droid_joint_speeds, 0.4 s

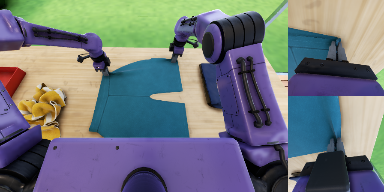R joints 119 -12 -8 63 34 -67 -70, 629 -194 15, 0 1 -100, 100 -6 0, 10. L joints 132 25 24 99 -32 -58 -41, 521 228 16, 0 0 -100, 100 0 0, 8. Torso joints 649. Base. Head 0 64. Camera 111 0 544, 44 0 -90, 0 -100 0

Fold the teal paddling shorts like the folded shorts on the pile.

[0.06, -0.02, 0.00, 0.11, -0.01, 0.07, -0.03, 0.98, 0.03, 0.01, -0.02, 0.06, -0.02, 0.02, 0.02, 0.92, 0.000, 0.000, 0.000, 0.000, 0.00, 0.00]
